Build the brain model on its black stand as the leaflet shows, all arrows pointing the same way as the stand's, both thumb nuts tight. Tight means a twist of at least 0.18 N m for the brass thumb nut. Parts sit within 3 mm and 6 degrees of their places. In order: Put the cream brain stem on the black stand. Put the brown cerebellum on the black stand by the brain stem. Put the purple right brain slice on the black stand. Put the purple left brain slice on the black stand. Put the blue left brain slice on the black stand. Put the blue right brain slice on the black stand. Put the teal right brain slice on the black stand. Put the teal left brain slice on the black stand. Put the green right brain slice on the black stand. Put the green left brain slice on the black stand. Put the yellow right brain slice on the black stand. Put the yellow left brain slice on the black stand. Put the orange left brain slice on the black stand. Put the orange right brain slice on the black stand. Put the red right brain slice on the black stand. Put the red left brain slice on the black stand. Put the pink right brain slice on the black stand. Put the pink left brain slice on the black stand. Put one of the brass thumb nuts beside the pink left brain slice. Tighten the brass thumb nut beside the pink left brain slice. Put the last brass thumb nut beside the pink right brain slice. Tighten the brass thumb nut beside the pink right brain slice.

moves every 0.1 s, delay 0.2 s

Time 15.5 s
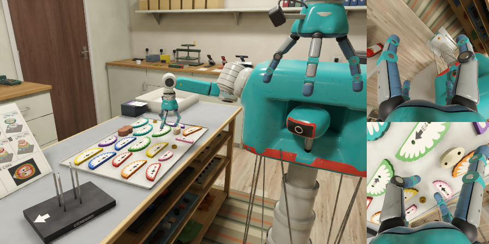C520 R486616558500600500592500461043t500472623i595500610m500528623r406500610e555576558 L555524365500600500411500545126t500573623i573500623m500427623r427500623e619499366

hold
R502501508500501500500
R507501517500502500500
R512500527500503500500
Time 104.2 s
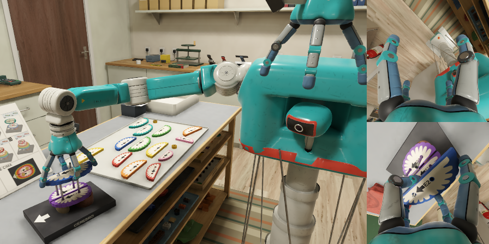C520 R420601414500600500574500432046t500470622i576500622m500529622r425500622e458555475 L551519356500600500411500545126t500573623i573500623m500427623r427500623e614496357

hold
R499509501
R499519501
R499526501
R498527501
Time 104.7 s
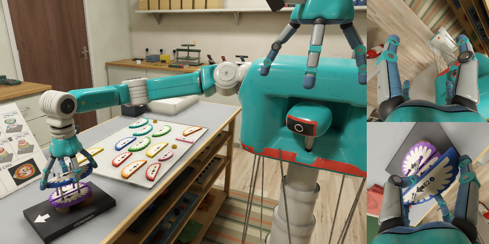C520 R420603414500600500574500432046t500470622i577500622m500529622r425500622e458556475 L551519356500600500411500545126t500573623i573500623m500427623r427500623e614496357

R499524501
R499519501t500526488i499500500m500462477
R498510501t500509497m500485495
Rt500499500i500500501m500501500
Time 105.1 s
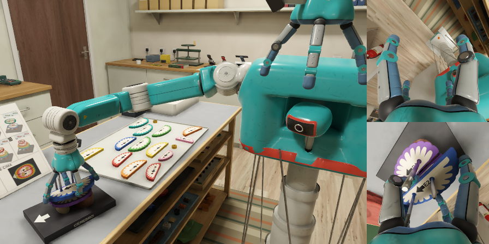C520 R420614414501600500573500432046t500470622i577500622m500529622r425500622e459561475 L551519356500600500411500545126t500573623i573500623m500427623r427500623e614496357

Rt500498500i500500501m500502500
Rt500497500m500502500
R499500501t500496500i499500500m500503500
Rt500495500i509500494m500505500r490500495
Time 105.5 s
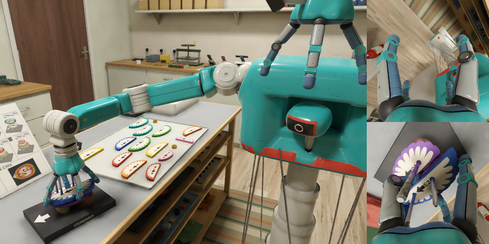C520 R420616414500600500573500432051t500468622i578500622m500532623r425500622e460562475 L551519356500600500411500545126t500573623i573500623m500427623r427500623e614496357

Rt500496501i510500494r488500493
Ri516500490r488500493
Rr491500493
Ri509500493r490500493
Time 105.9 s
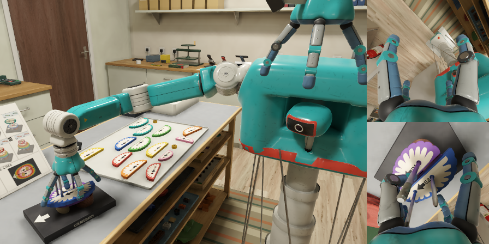C520 R420616414500600500573500432060t500463623i584500618m500537623r416500618e460562475 L551519356500600500411500545126t500573623i573500623m500427623r427500623e614496357

Ri506500495r492500493
Rr494500495
hold
hold
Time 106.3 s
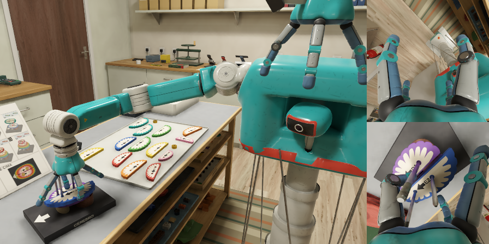C520 R420616414500600500573500432062t500462623i595500610m500537623r406500610e460562475 L551519356500600500411500545126t500573623i573500623m500427623r427500623e614496357

R499489501
R499476501
R499464500
R500459501t500499500m500501500
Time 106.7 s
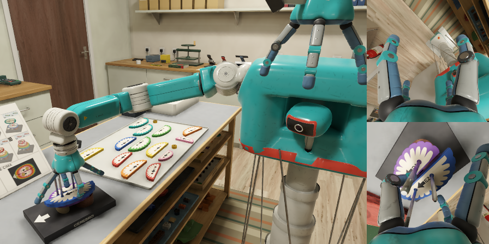C520 R420612414500600500574500432062t500462623i596500609m500537623r404500609e460561475 L550519356500600500411500545126t500573623i573500623m500427623r427500623e614496357

R499457505500499500500
R500461511500496500500
R501474530500486500500
R501489548500476500500e504480547
